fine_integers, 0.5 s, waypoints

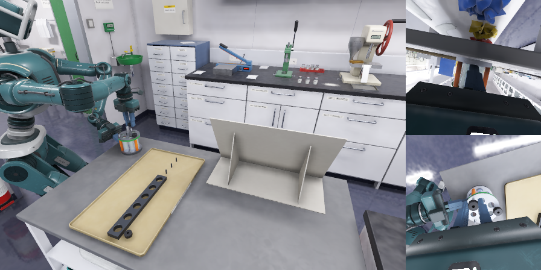R 425 -177 123, 0 0 -100, 70 -72 0, 22. L 376 -175 25, 53 -75 -39, 82 57 1, 0. Base. Camera 388 -1202 592, 33 81 -49, 92 -38 -2
42531,-17653,12321,-29115,-11772,-59,2184,37590,-17514,2478,9411,17903,-6138,0,0,0,0

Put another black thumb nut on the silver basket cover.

42714,-17774,10853,-29125,-11745,-19,1703,37480,-17364,1317,9563,18238,-6060,45,10,11,0
